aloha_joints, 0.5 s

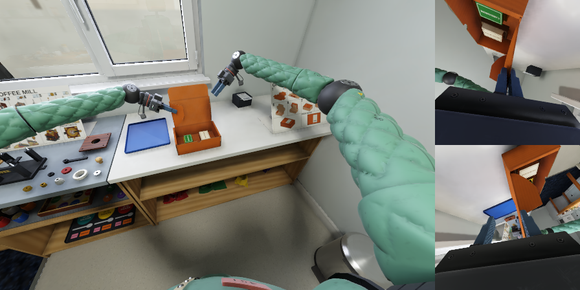R joints 90 25 -86 62 132 -83 -64, 951 -35 1004, -29 65 -71, -96 -23 18, 54. L joints 86 54 -91 95 138 -47 -55, 854 185 952, 11 -85 -51, 97 21 -15, 6. Torso joints 583. Base. Camera 149 -3 1347, 73 -4 -68, -6 -100 0
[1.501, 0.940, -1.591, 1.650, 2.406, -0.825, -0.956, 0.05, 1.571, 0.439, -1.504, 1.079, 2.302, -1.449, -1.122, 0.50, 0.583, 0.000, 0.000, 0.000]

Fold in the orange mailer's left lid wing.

[1.506, 0.940, -1.595, 1.654, 2.398, -0.821, -0.949, 0.00, 1.698, 0.232, -1.591, 0.967, 2.217, -1.544, -0.989, 0.50, 0.581, 0.000, 0.000, 0.000]
